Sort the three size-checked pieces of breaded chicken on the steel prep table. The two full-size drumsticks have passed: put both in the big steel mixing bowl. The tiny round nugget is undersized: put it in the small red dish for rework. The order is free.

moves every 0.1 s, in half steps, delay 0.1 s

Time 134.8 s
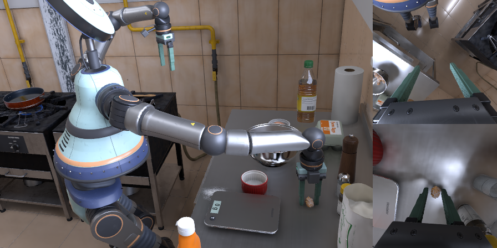C528 R577707482500600500600500496034e506640478 L467632628500600500451500587080e409585666

hold
R500500500500500500497
hold
R500500500500500500497
hold
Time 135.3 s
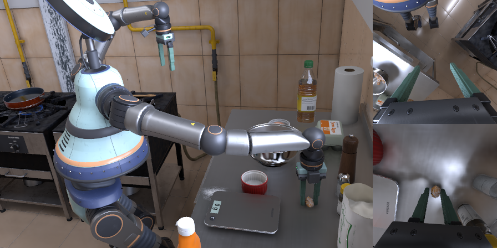C528 R577707482500600500600500496025e506640478 L467632628500600500451500587080e409585666

R500500500500500500497
hold
R500500500500500500497
hold
hold
hold
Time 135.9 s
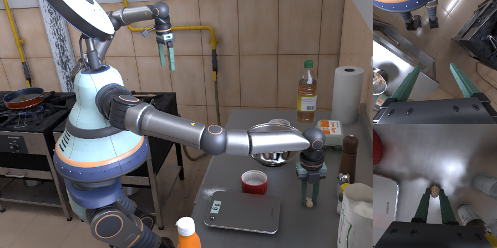C528 R577707482500600500600500496022e506640478 L467632628500600500451500587080e409585666

hold
R496484504
R489466509
R474452518
R458450526
R443456537500500500500
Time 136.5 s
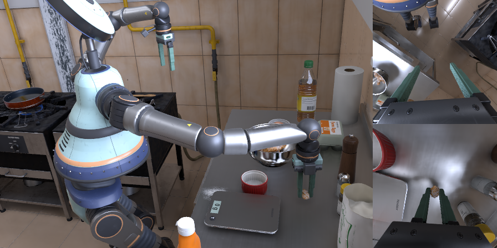C528 R573699485500600500600500496022e504638472 L467632628500600500451500587080e409585666

R432466544
R426476548
R423484552
R423492552
R425496550
